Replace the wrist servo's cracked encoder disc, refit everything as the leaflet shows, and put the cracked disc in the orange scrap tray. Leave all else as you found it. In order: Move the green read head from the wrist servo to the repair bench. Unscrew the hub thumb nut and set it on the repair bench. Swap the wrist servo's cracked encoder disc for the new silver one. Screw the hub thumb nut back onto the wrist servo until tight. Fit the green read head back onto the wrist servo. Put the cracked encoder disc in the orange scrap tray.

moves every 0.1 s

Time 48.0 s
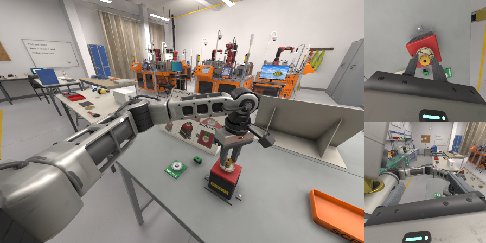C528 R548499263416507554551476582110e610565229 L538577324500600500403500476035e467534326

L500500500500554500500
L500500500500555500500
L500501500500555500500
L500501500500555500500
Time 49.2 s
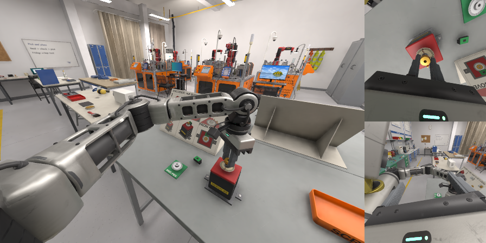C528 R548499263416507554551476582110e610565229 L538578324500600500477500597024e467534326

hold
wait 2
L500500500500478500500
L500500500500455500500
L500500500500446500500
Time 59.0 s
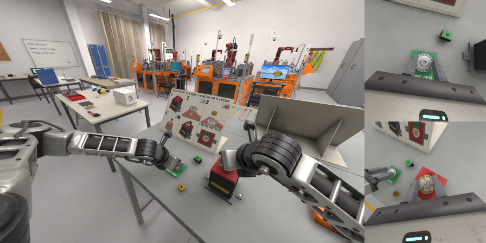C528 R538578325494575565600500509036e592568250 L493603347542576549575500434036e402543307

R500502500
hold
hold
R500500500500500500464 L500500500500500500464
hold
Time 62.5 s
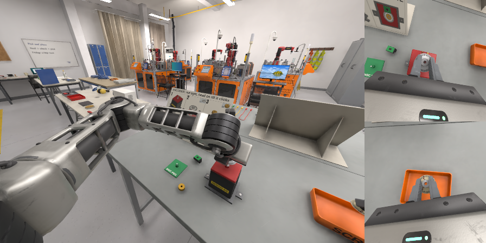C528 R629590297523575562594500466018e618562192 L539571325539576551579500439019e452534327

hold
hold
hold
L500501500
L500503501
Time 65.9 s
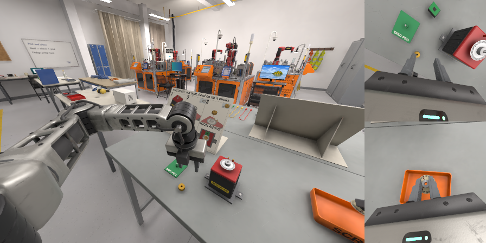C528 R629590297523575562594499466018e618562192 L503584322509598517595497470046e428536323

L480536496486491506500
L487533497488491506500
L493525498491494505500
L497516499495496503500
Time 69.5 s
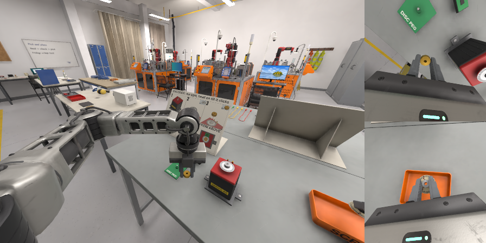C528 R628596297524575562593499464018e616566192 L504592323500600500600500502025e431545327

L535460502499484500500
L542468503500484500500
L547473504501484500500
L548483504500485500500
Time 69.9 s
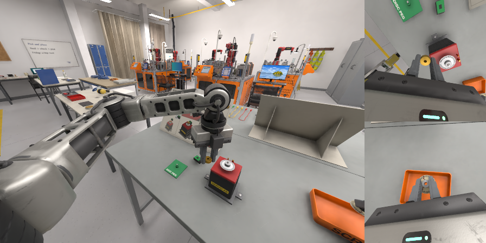C528 R629590297523575562594499466018e618562192 L523573322500600500596500526025e449533327

R500501500500499501500 L546491504500487499500
L537498503501489499500
R500499500500500500500 L527503502501492500500
L516505501500495500500
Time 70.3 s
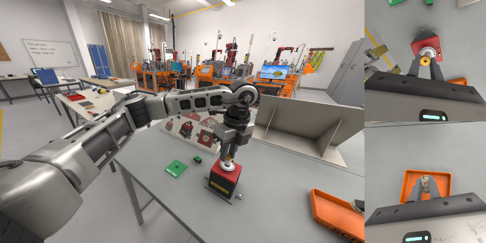C528 R629590297522575562594500466018e618562192 L537573323500600500592500540025e465531326

L507505501
L502503501
hold
hold
hold
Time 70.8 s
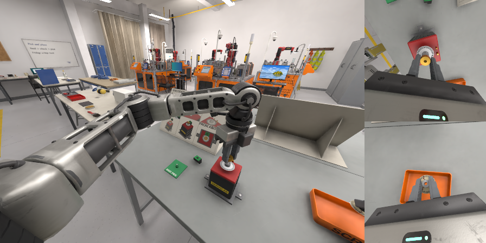C528 R628590297522575562594500466018e618562192 L538574324500600500591500541025e467531325

L500502500
L500504500
L500505500
L500504500
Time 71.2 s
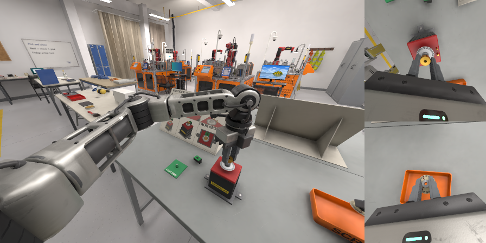C528 R628590297522575562594500466018e618562192 L538576323500600500591500541025e467532325

L499504500
L499504500
L500503500
hold
hold
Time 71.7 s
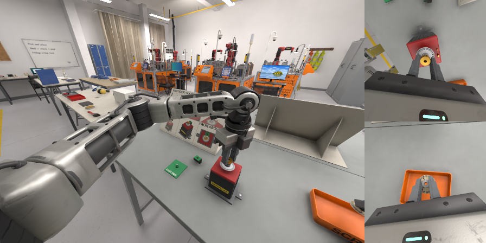C528 R629590297522575562594500466018e618562192 L538577324500600500591500541025e467533326

L500501500500522500500
L500501500500545500500
L500501500500555500500
L500501500500556500500
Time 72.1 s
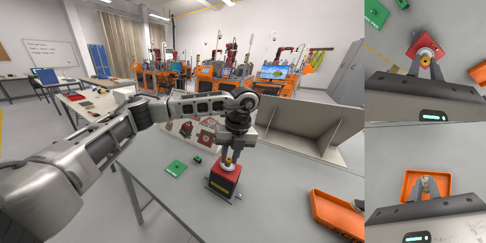C528 R629590297522575562594500466018e618562192 L538577324500600500598500480025e467533326

L500501500500556500500
L500501500500556500500
L500501500500556500500
L500501500500556500500
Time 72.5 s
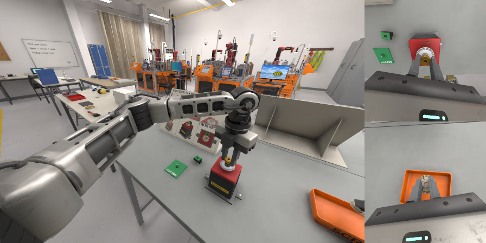C528 R629590297522575562594500466018e618562192 L538577324500600500551500414025e467533326

L500501499500556500500
L500501499500556500500
L500501499500556500500
L500501499500556500500
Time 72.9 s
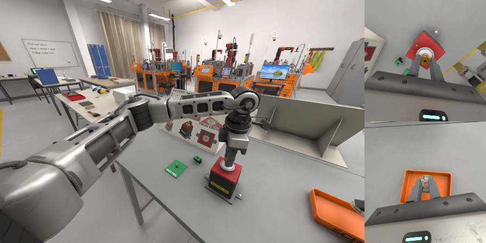C528 R629590297522575562594500466018e618562192 L538577324500600500472500404025e467533326

L500501499500556500500
L500502499500556500500
L500502499500556500500
L500502499500557500500
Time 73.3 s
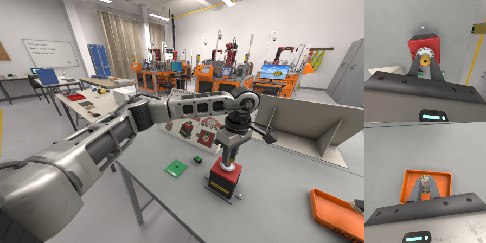C528 R629590297522575562594500466018e618562192 L538577324500600500410500456025e467533326

L500502499500557500500
L500502499500556500500
L500502499500556500500
L500502499500556500500
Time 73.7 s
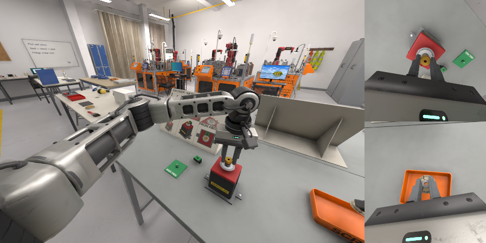C528 R629590297522575562594500466018e618562192 L538577324500600500407500537025e467533326

L500502499500556500500
L500502499500556500500
L500502499500556500500
L500502499500552500500
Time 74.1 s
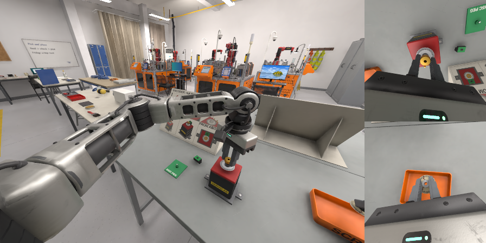C528 R628590297522575562594500466018e618562192 L538577324500600500463500593025e467533326

L500502499500533500500
L500502499500513500500
hold
hold
L500500500
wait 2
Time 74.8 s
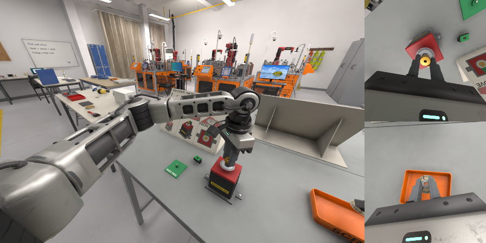C528 R628590297522575562594500466018e618562192 L538577324500600500483500599025e467533326

hold
L500500500500500500510
hold
L500500500500498500500
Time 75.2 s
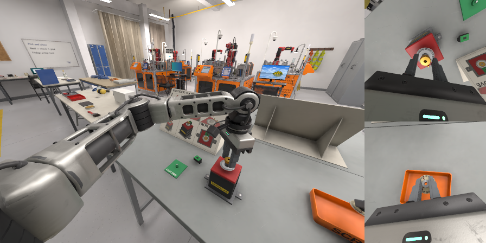C528 R628590297522575562594500466018e618562192 L538577324500600500483500598035e467533326

L500501500500481500500
L500501500500460500500
L500501500500448500500
L500501500500445500500
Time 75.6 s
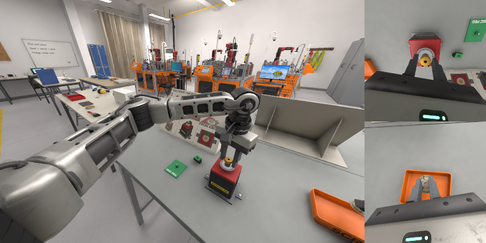C528 R629590297522575562594500466018e618562192 L538577324500600500431500572035e467533326

L500500500500444500500
L500500500500444500500
L500500500500445500500
L500500500500445500500
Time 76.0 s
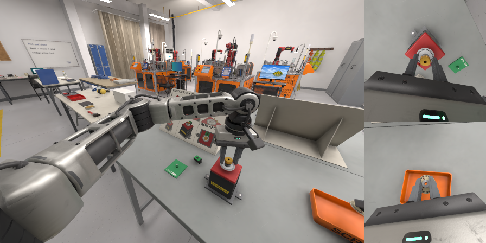C528 R629590297522575562594500466018e618562192 L538577324500600500400500499035e467534325

L500500500500445500500
L500500499500445500500
L500500499500444500500
L500500500500444500500
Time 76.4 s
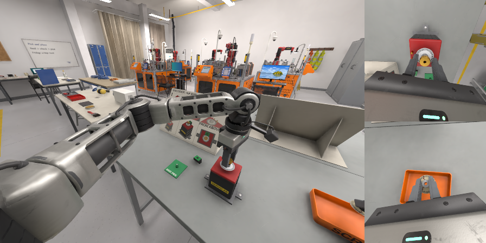C528 R628590297522575562594500466018e618562192 L538577323500600500433499426035e467534325

L500500500500445500500
L500500500500445500500
L500500500500445500500
L500500500500444500500
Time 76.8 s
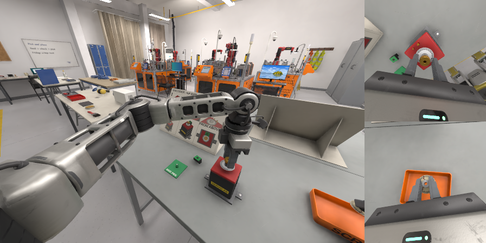C528 R628590297522575562594500466018e618562192 L538577323500600499508499400035e467534326

L500500500501444500500
L500500500501445500500
L500500501500445500500
L500500501500445500500
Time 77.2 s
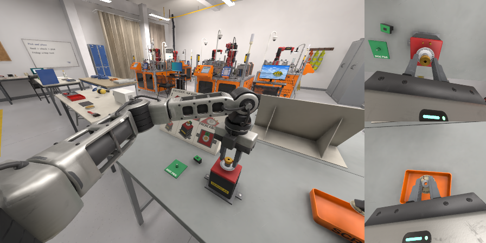C528 R628590297522575562594500466018e618562192 L538577324500600500579500438035e467534326

L500500500500444500500
L500500499500444500500
L500500500500445500500
L500500500500445500500
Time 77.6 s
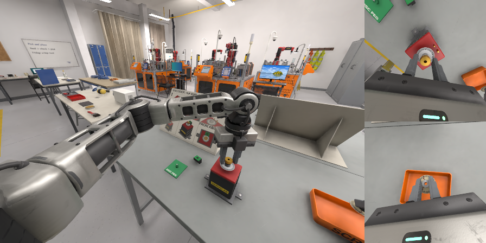C528 R628590297522575562594500466018e618562192 L538577324500600500599500515035e467534326

L500500500500445500500
L500500500500445500500
L500500500500444500500
L500500500500446500500
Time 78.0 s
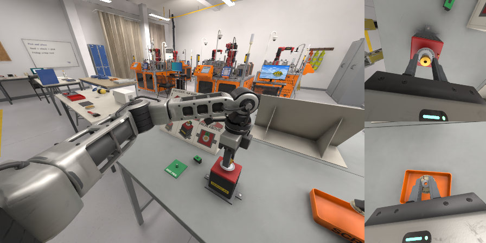C528 R629590297522575562594500466018e618562192 L538577324500600500556500583035e467535326

L500500500500463500500
L500500500500485500500
L500500500500497500500
L500500500500500500465
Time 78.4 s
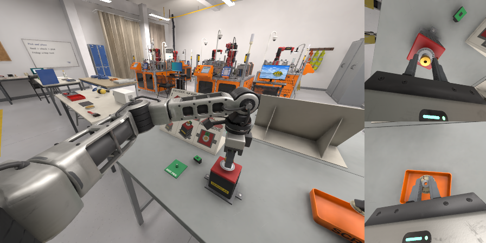C528 R629590297522575562594500466018e618562192 L538577324500600501536499593035e467535326

hold
hold
hold
L500500500500502500500
L500500500500519500500
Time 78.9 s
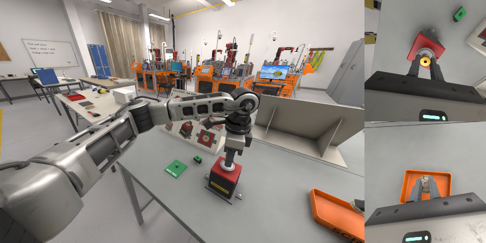C528 R628590297522575562594500466018e618562192 L538577324500600501537499593025e467535326

L500500500500540500500
L500500500500552500500
L500500500500555500500
L500500500500555500500
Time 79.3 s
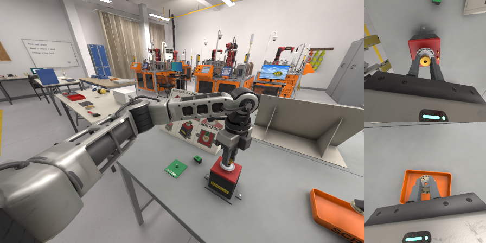C528 R629590297522575562594500466018e618562192 L538577324500600500587500549025e467535326

L500500500500555500500
L500500500500555500500
L500500500500556500500
L500500500500556500500
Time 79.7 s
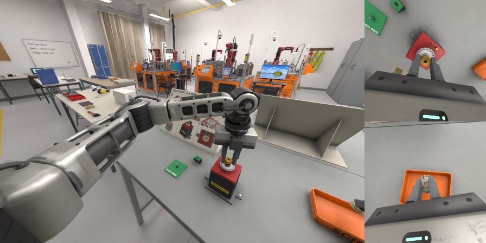C528 R629590297522575562594500466018e618562192 L538577324500600500595500470025e467534326

L500500499500555500500
L500500499500555500500
L500500499500556500500
L500500499500556500500
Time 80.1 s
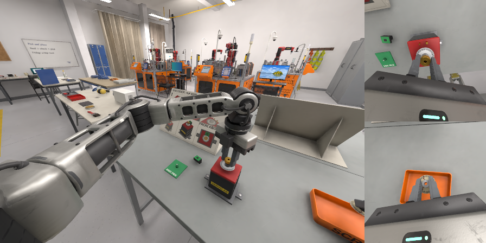C528 R629590297522575562594500466018e618562191 L538577324500600500543500410025e467534325

L500500499500556500500
L500500499500555500500
L500500499500555500500
L500501499500556500500
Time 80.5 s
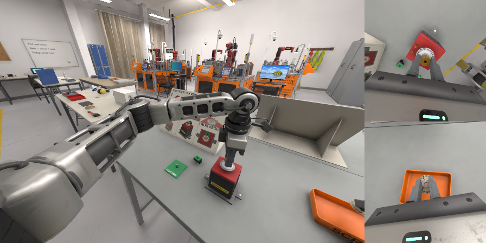C528 R628590297522575562594500466018e618562192 L538577324500600500464500407025e467534325

L500501499500556500500
L500501499500556500500
L500501499500555500500
L500501499500555500500
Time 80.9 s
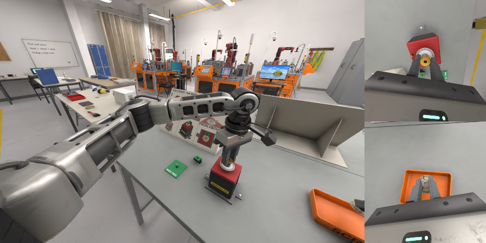C528 R628590297522575562594500466018e618562192 L538577324500600500407500463025e467534325

L500501499500556500500
L500501499500556500500
L500501499500556500500
L500501499500556500500
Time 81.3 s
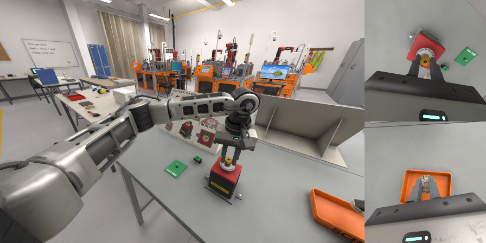C528 R628590297522575562594500466018e618562192 L538577324500600500410500543025e467534325

L500501499500555500500
L500501499500555500500
L500501500500554500500
L500501500500538500500
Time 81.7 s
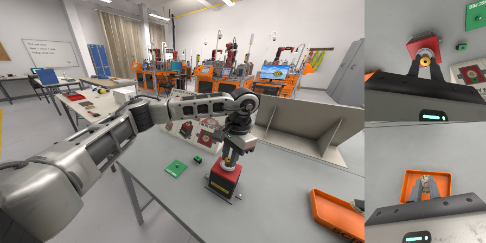C528 R629590297522575562594500466018e618562192 L538577324500600500469500595025e467534325

hold
L500501500500503500500
hold
L500501500500500500510
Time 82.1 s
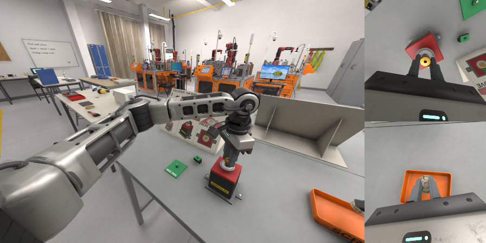C528 R629590297522575562594500466018e618562192 L538577324500600501483499599025e467534326

hold
hold
hold
L500499500500498500500
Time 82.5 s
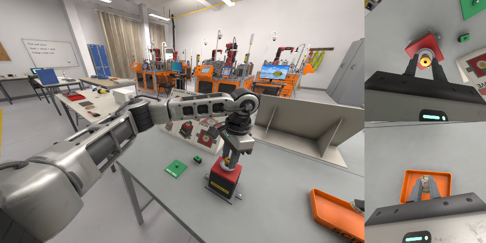C528 R628590297522575562594500466018e618562192 L538578324500600500483500598035e467534326

L500499500500481500500
L500500500500460500500
L500500500500448500500
L500500500500445500500
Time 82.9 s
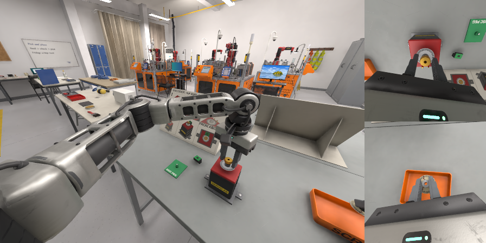C528 R629590297522575562594500466018e618562192 L538578324500600500431499572035e467534325

L500500500500445500500
L500500500500445500500
L500500500500445500500
L500500500500444500500
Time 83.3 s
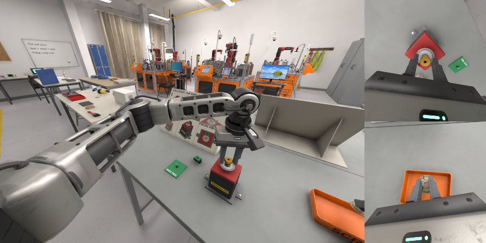C528 R629590297522575562594500466018e618562192 L538578324499600500400499499035e467534325

L500500499500444499500
L500499499500445499500
L500499500500445500500
L500500501500445500500
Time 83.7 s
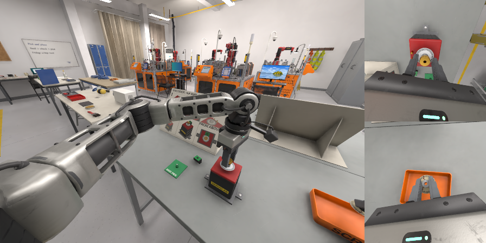C528 R629590297522575562594500466018e618562192 L538577323500600500433500426035e467534326

L500500500500445500500
L500500500500444500500
L500500500500444500500
L500500500500445500500
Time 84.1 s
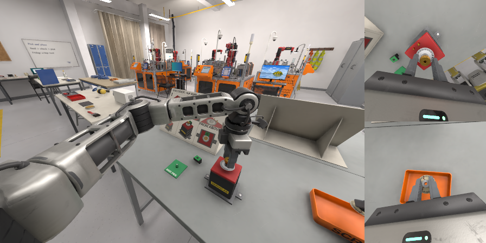C528 R629590297522575562594500466018e618562192 L538577324500600500508500400035e467535326

L500500500500445500500
L500500500500445500500e499498501
L500500500500445500500
L500500500500445500500
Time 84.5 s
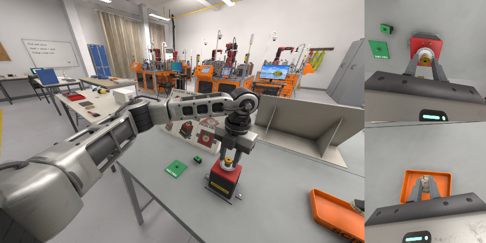C528 R629590297522575562594500466018e618562192 L538578324500600500578500438035e467534326

L500500500500444500500
L500500500500444500500
L500500500500445500500
L500500500500445500500
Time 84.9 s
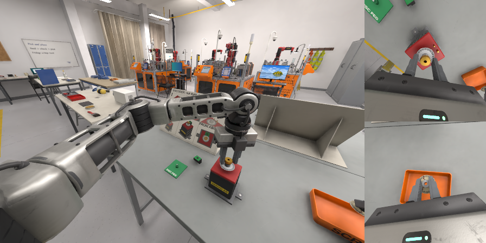C528 R629591297522575562594500466018e618562192 L538577324500600500599500515035e467535326

L500500500500445500500
L500500500500445500500
L500500500500445500500
L500500500500446500500
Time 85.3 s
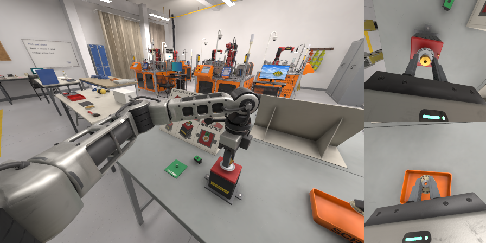C528 R628591297522575562594500466018e618562192 L538577324500600501557499582035e467535326

L500500500500463500500
L500500500500484500500
hold
L500500500500500500465
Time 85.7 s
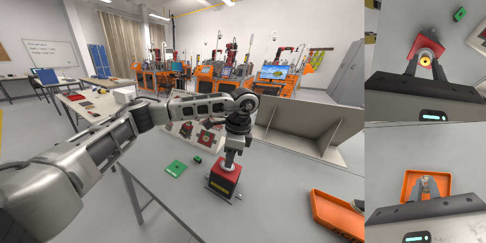C528 R628591297522575562594500466018e618562192 L538577324500600501536499593035e467535326

hold
hold
hold
L500500500500502500500
L500500500500519500500
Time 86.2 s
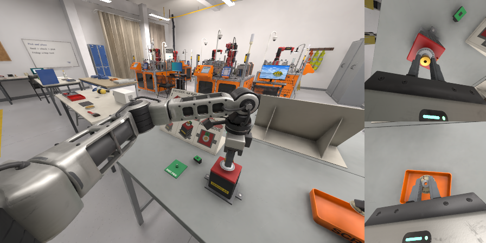C528 R628591297522575562594500466018e618562192 L538577324500600501536499593025e467535325

L500500500500540500500
L500500500500552500500
L500500500500555500500
L500500500500555500500
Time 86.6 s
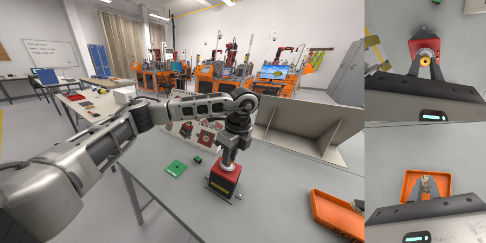C528 R629591297522575562594500466018e618562192 L538577324500600500587499549025e467535326

L500500500500555500500
L500500500500556500500
L500500500500556500500
L500500500500555500500
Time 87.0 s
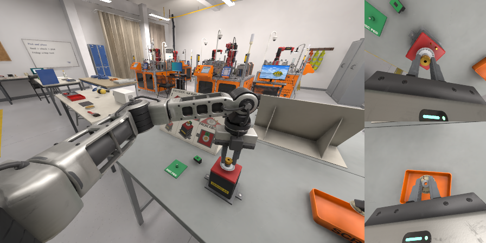C528 R629591297522575562594500466018e618562192 L538577324501600500598499479025e467535326

L500500500500555500500
L500500500500556500500
L500500500500556500500
L500500499500555500500
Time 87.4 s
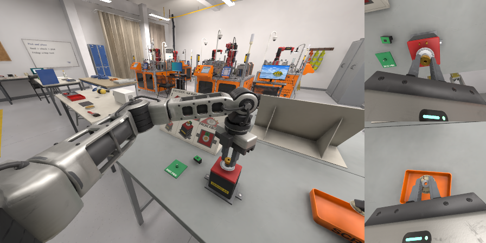C528 R629591297522575562594500466018e618562192 L538577324500600499542499409025e467535326

L500500499500555500500
L500500499500556500500
L500500499500556500500
L500500499500555500500
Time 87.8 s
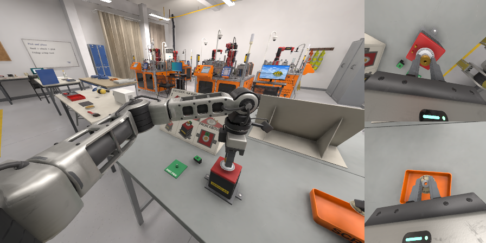C528 R628591297522575562594500466018e618562191 L538578324500600499463499407025e467534325

L500500499500555500500
L500500499500556500500
L500500499500556500500
L500500499500556500500
